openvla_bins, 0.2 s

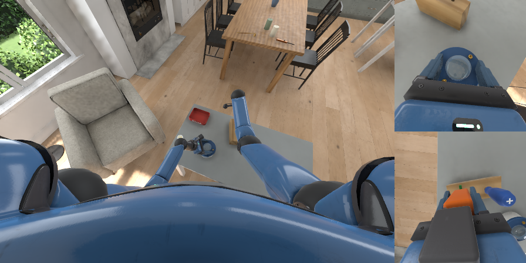R 305 -93 922, 34 47 81, -11 88 -47, 46. L 74 105 903, 75 14 64, 23 86 -46, 78. Base. Camera 932, 0 -47 -88

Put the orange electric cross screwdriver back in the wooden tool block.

128 128 129 128 128 128 100 128 128 128 128 128 128 211 128 128 128
